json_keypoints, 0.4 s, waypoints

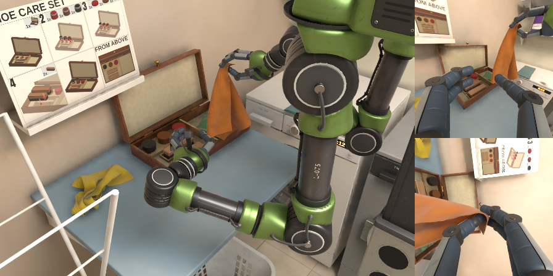R 521 -80 1275, 96 21 -20, 21 -1 98, 0, tips 0 -3 145, 12 2 147, -12 5 146. L 453 154 1169, 68 -73 -5, -74 -68 0, 37, tips 0 28 145, 12 -26 147, -12 -26 147. Base. Camera -179 808 1815, 53 -61 -59, -75 -66 -1
{"right": {"points": [405.8, -104.6, 1299.5, 518.7, -79.8, 1265.6, 522.8, -79.9, 1285.2], "thumb": [0.0, -2.6, 144.6], "index": [11.5, 2.2, 147.4], "middle": [-11.5, 5.2, 146.3]}, "left": {"points": [372.0, 241.9, 1175.1, 432.3, 134.5, 1169.2, 474.0, 172.9, 1169.0], "thumb": [0.0, 27.6, 145.3], "index": [11.5, -26.2, 146.6], "middle": [-11.5, -26.3, 146.9]}, "base": [0.0, 0.0, 0.000]}

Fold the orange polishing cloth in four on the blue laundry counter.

{"right": {"points": [405.8, -104.6, 1299.4, 518.6, -79.9, 1265.6, 522.8, -80.0, 1285.1], "thumb": [0.0, 26.2, 124.2], "index": [11.5, -23.6, 131.4], "middle": [-11.5, -18.3, 133.2]}, "left": {"points": [372.1, 241.8, 1175.5, 432.3, 134.4, 1169.2, 474.1, 172.9, 1169.0], "thumb": [0.0, 27.6, 145.5], "index": [11.5, -26.2, 146.5], "middle": [-11.5, -25.9, 146.8]}}
